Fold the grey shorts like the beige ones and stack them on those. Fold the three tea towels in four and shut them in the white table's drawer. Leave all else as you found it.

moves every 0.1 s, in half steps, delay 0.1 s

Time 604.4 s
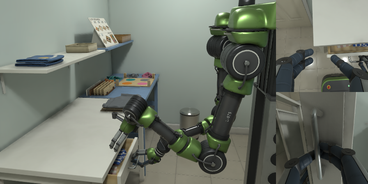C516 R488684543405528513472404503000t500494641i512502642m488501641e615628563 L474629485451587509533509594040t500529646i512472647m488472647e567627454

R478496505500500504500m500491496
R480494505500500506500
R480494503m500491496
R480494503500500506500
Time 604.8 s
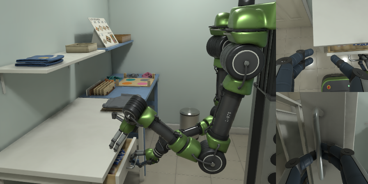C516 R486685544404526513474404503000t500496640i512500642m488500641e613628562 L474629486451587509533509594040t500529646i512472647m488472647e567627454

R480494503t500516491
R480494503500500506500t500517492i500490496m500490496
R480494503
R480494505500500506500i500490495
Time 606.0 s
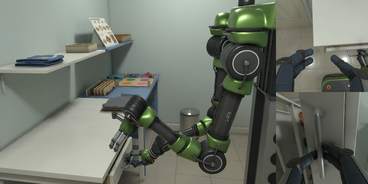C516 R479685545403521514479402503000t500497641i512500643m488500642e608629560 L474629486451587509533509594040t500529646i512472647m488472647e567627454

R480494503500500506500
R478494503
R478494503500500506500
R478494503
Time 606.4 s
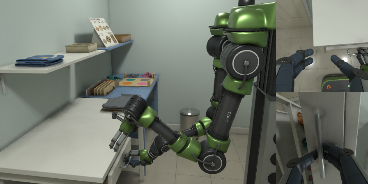C516 R477685546403519514482402503000t500497641i512500643m488500642e606629560 L474629486451587509533509594040t500529646i512472647m488472647e567627454

R480494503500498506500
R480494503
R480494503
R478494503
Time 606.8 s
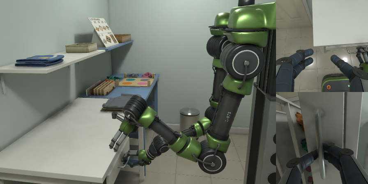C516 R475685546402517513484401503000t500497641i512500643m488500642e605629560 L474629486451587509533509594040t500529646i512472647m488472647e567627454

R478494503
R478494503
R480494503
R480494503
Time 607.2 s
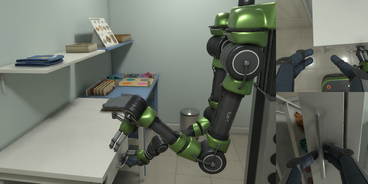C516 R472685547402517513484401502000t500497641i512500643m488500642e602629559 L474629486451587509533509594040t500529646i512472647m488472647e567627454

R480494503
R478492503
R478492503500500502500
R478494503
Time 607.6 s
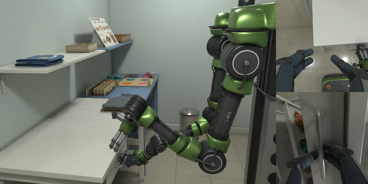C516 R470685547402517513484401502000t500497641i512500643m488500642e600629559 L474629486451587509533509594040t500529646i512472647m488472647e567627454

R480494503
R480494503
R480494503
R478494503
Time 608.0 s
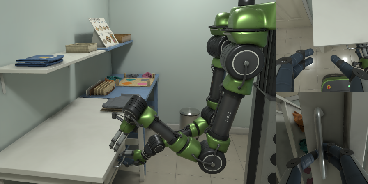C516 R468685547402516514484401502000t500497641i512500643m488500642e598628558 L474629486451587509533509594040t500529646i512472647m488472647e567627454

hold
R486494502
hold
hold
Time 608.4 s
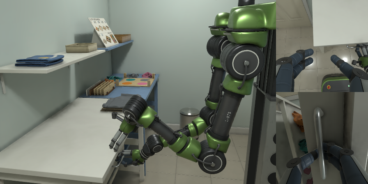C516 R466685548402516514484401502000t500497641i512500643m488500642e597628558 L474629486451587509533509594040t500529646i512472647m488472647e567627454

hold
R492494500
R490494500
hold
R488494500
R488494500
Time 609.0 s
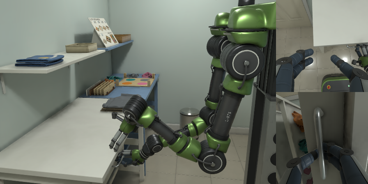C516 R466685548402516514484401502000t500497641i512500643m488500642e597628558 L474629486451587509533509594040t500529646i512472647m488472647e567627454

R488494502
R488494502
R488494500
hold
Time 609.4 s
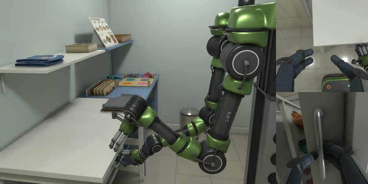C516 R465685548402516513484401502000t500497641i512500643m488500642e596628558 L474629486451587509533509594040t500529646i512472647m488472647e567627454

R490494500
hold
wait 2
R490494500502500508500
R488496502502500512500
